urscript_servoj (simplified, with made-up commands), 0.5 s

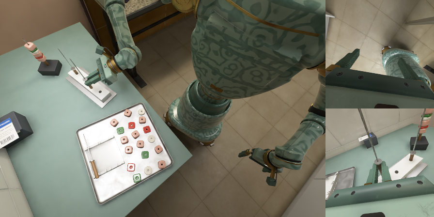R joints 23 83 -52 131 13 -96 -38, 456 -469 860, 76 -54 -36, -58 -81 -1, 11. L joints -9 34 -4 124 71 -120 62, 305 323 674, 0 0 -100, 0 -100 0, 110. Torso joints 247. Base. Camera 606 -28 1413, -37 -19 -91, -54 84 5
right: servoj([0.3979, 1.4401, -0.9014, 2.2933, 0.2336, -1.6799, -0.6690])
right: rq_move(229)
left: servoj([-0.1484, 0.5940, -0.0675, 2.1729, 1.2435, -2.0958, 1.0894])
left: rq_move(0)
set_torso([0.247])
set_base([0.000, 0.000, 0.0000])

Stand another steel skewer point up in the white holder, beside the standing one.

right: servoj([0.3651, 1.5023, -0.9217, 2.2743, 0.1707, -1.6164, -0.6248])
right: rq_move(255)
left: servoj([-0.1487, 0.5939, -0.0678, 2.1739, 1.2431, -2.0965, 1.0904])
